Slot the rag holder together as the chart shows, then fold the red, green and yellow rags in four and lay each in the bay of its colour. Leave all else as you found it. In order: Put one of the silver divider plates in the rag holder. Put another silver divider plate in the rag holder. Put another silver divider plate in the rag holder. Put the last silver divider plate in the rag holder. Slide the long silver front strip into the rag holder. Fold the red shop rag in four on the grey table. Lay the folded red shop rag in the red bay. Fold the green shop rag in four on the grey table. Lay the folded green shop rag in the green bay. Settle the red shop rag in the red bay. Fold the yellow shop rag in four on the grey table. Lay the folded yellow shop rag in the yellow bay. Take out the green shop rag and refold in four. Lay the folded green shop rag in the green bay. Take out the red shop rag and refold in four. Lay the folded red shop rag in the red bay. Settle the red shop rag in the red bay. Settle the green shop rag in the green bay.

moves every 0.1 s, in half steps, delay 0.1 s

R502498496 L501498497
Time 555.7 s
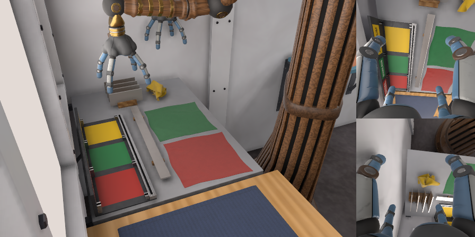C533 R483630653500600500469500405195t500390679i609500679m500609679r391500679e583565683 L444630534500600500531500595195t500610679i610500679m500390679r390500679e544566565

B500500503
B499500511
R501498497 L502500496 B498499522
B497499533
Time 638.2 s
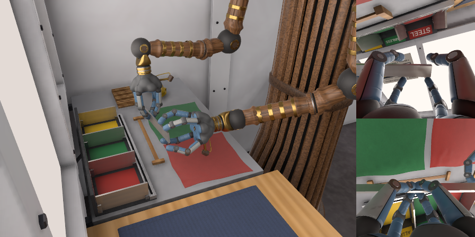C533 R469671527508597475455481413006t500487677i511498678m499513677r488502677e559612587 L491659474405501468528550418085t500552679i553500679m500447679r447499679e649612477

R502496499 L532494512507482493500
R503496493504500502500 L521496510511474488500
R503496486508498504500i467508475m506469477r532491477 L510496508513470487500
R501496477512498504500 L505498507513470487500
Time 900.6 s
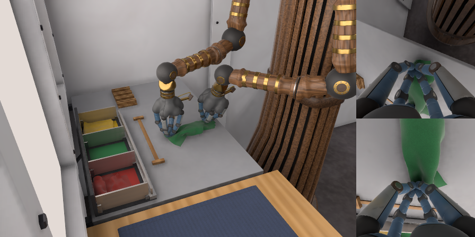C533 R489691523500600499472499404001t500489679i510500682m499510681r489500680e565612595 L532690549480592533597523493001t500511679i515498680m503491682r493500679e636610475

R501502502t500508495i483500491m501485491r513500493
R501500502t500512493i476500487m501479487r519500489
R501492502t500513493i475500486m501478486r521500488
R501482502t500512493
R501476502i475500485
R501476502
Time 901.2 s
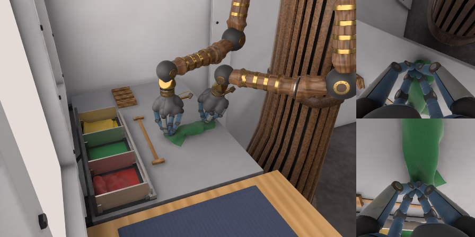C533 R489688524500600499472499404000t500490679i509500682m500510681r490500680e565612595 L532690549480592533597523493001t500511679i515498680m503491682r493500679e636610475

R501486502
hold
hold
Ri477500484
R503496501
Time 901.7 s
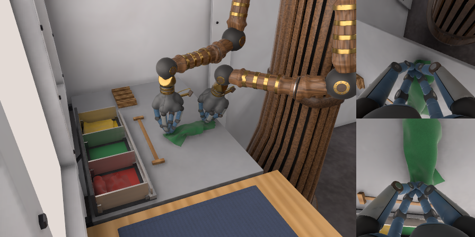C533 R489686524500600499472499404000t500490679i509500682m499510681r490500680e565612595 L532690549480592533597523493001t500511679i515498680m503491682r493500679e636610475

R500490500499502498500 L501494497499502503500
R498482501496506498500t500510494i480500487m500481489r517500490 L503480493498504504500e501498487
R496466501493510497500t500503498i490500494m500491495r507500496 L503458486496510505500e504496481
R494450499493514497500t500502498i492499494m501493495r506501496 L500438478496514508500e510494479
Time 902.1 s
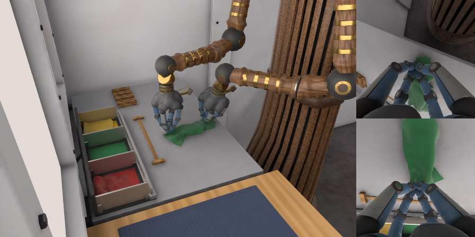C533 R488682523501600497468497405001t500489679i511500682m500510681r489500680e565612596 L532686547479592532596525489001t500511679i515498680m503491682r492500680e637610472

R490434500492520496500r506500496 L503424469495518511500e514490474
R488426501490524492500t500503498 L503414459493522512500e515490468
R488424501490528492500i491499495 L506416448492526510500e513488467
R488428501490530492500m500493496r506501497 L506424445492528510500
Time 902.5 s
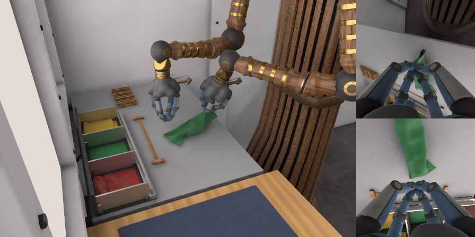C533 R486667523504599489452493413002t500489679i511499681m500510680r489499679e564612595 L533668538477592532591532473001t500512679i515498680m503491682r492500680e640607465

R489438502493528493500t500503498 L507436449494528509500
R491450504495524493500 L505448458495524506500
R494464502497516495500 L504464471496516505500
R497478502498510497500 L501478484497508502500
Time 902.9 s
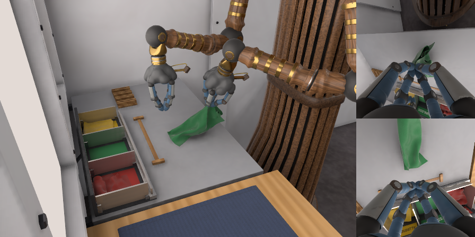C533 R484656523506599484437491423002t500488678i511499681m500510680r489500680e562611594 L534656528477592532583536457001t500512679i515498680m503491682r492500680e643605460

L503490493498504501500
Rt500502499r505500497
Ri492498496
R503498501
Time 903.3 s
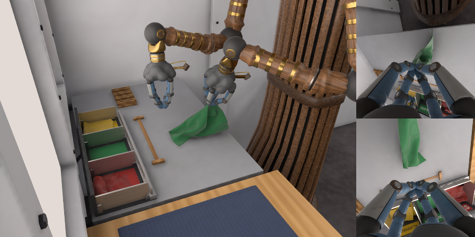C533 R484655523506598484435491424002t500488678i511499681m500510680r488499679e561611593 L534655527477592532582536455001t500512679i515498680m503491682r492500680e643605460

Ri492499495m501494496
Rt500503498i492499495
Rm501494497 L499498503
hold
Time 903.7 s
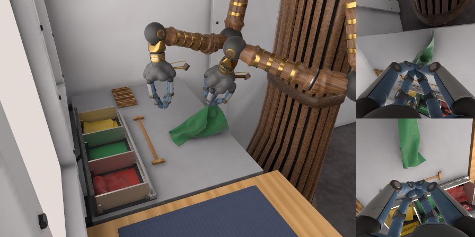C533 R484655523506598484435492424002t500488678i512499681m500510679r488499679e561611593 L534655527477592532582536455001t500512679i515498680m503491682r492500680e643605460

Rt500501501i497499499m501499500r503500500 L501500504
Rt500501500
Ri497499498
Rt500503499m500498499
hold
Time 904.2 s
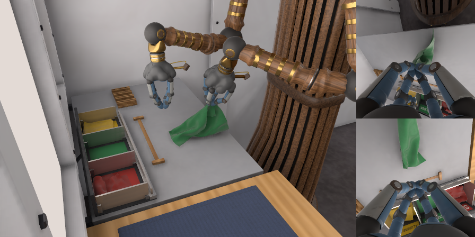C533 R484655523506598484435492424003t500488679i513499681m501511680r488499681e561611593 L534655528477592532582536455001t500512679i515498680m503491682r492500680e642605460

Ri496499498
Rt500500499i500499498m500502499r499500498
R500498510t500493499i506499498m501508499r493500498 L496502501497500499500
R497498521499498503500t500487500i512499498m500513499r487500498 L486506500
R492500544501494504500t500483501i516499500m500517500r483500500 L468514503493500497500
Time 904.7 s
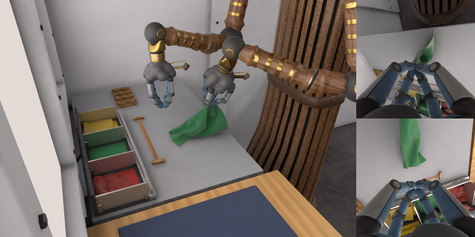C533 R483655525506599484436491424015t500482679i517498679m501517679r483499678e562611594 L532656527477592531582535455001t500512679i515498680m503491682r492500680e641606461

R486500568503492508500t500487500i515500500m500515500r485500500 L450526508488500496500
R482500587504492509500i509501500m499509500 L446542524485498496500
R480498598504490509500i504501500r496500500 L453560544484498494500
R479498604505490511500 L460568554484498494500
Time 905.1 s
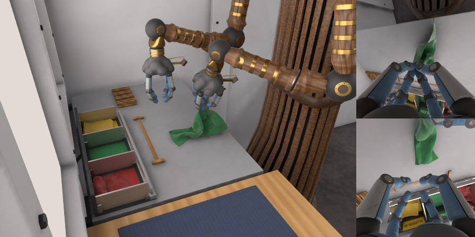C533 R479655542500599486442489419042t500469679i531498679m500530679r469499678e566613601 L521666532481596522584527452001t500512679i515498680m503491682r492500680e629611474

R479498604507490510500t500501500i500501500 L467570561485500493500
R481500603507488510500r501500500 L469570565485500493500
R480500601506488513500 L469568565485500493500
R481500603506490513500i499501500m500499500 L472560562485500493500
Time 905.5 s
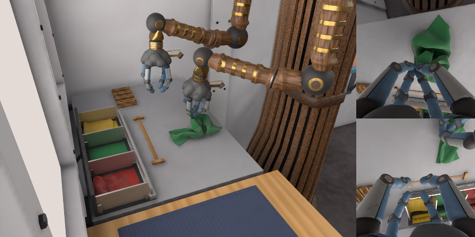C533 R474655565493599489450487414041t500470679i531499679m500531679r469499679e572613608 L514682545488599512585517450001t500512679i515498680m503491682r492500680e617613492

R482498602506490513500 L475550556488500493500
R482498595507490510500e515500526 L482534541492498496500
R484498583506492508500 L491520526493498497500
R489498558505494507500 L498510511
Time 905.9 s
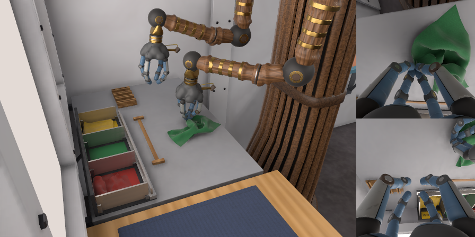C533 R469655586487599492458487410040t500470679i530500679m500530679r470499678e576613614 L509690554493600505586509450001t500512679i515498680m503491682r492500680e608613505

R494498538505496507500 L501502502
R498498518
hold
hold
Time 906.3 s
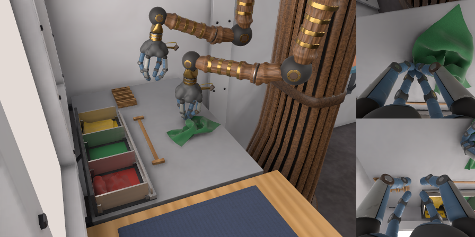C533 R467655592484598493460487409040t500470679i530500679m500530679r470499678e577613615 L509690554492600505586509450001t500512679i515498680m503491682r492500680e608612506

hold
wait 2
R504498495
hold
hold
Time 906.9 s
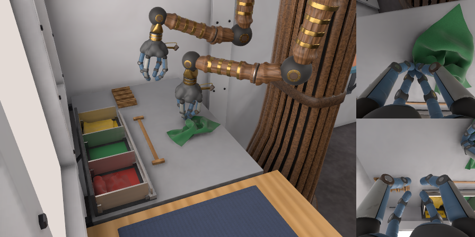C533 R468655591484598494460488409040t500470679i530500679m500530679r470499678e577613615 L509690554492600505586509450001t500512679i515498680m503491682r492500680e608612506

hold
Lt500492494i485502490m497518489r514500490
Lt500506499i500502496m497499495r495500497
Lt500515501i514502499m498481499r478500502
L502500499t500518501i518501500m498477500r479499500
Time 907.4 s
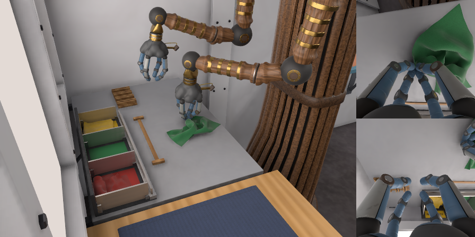C533 R468655591484598494460488409040t500470679i530500679m500530679r470499678e577613615 L509691554492600505586509450009t500517678i516500677m501488679r487501678e608612506

Lt500516501m499479500r481499501
Lt500508500i509500501
Lr495500500
Lm500498499
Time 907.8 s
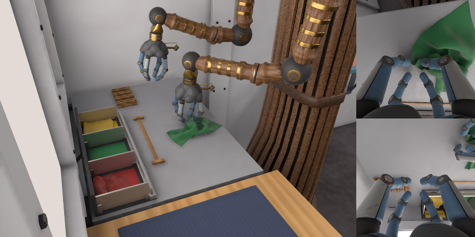C533 R468655591484598494460488409040t500470679i530500679m500530679r470499678e577613615 L509691554492600505586509450045t500532679i532500679m500468679r468500679e608612506

hold
hold
L502490499
L502480499
L503458498500502500500
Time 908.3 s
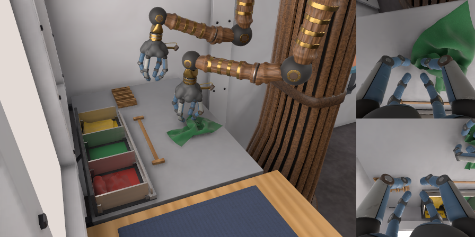C533 R468655591484598494460488409040t500470679i530500679m500530679r470499678e577613615 L509689554492600505586509450045t500533679i533500679m500468679r468500679e608612505

L506436498
L515440494499512498500
L530462487497524499500
L539484483496532498500
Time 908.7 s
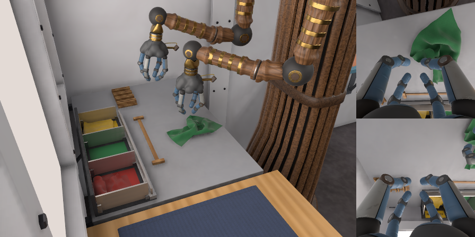C533 R468655591484598493460487409040t500470679i530500679m500530679r470499678e577613615 L512677553493600505581509442045t500533679i533500679m500468679r468500679e610613503

L539500483498534497500
L539508483498534497500
L539510483496534498500
L542508483496534498500
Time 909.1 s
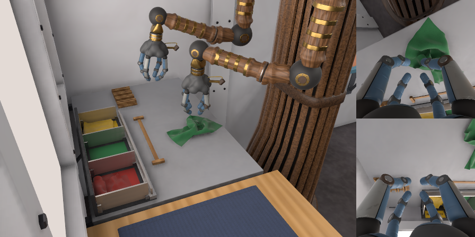C533 R468655591484599494460488409040t500470679i530500679m500530679r470499678e577613615 L521678550495600504563506422045t500533679i533500679m500468679r468500679e615613496

L540508485497534499500e516500463
L541510482498534497500
L539508483498534497500
L539508483497532499500
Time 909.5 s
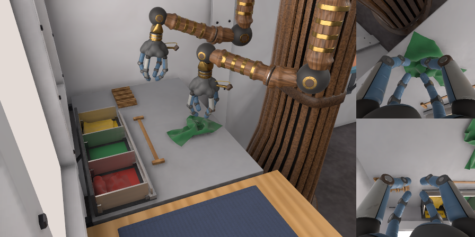C533 R468655591484598494460488409040t500470679i530500679m500530679r470499678e577613615 L529680546498600502541503409045t500533679i533500679m500468679r468500679e619613488

L539508483497534499500
L539508483498532497500
L536508485498530497500
L528506488499524498500
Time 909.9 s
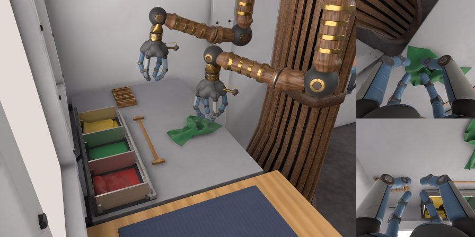C533 R468655591484598494460488409040t500470679i530500679m500530679r470499678e577613615 L537682543499600501517501401045t500533679i533500679m500468679r468500679e622612481

L520502494499516498500
L512502497499508498500
hold
hold
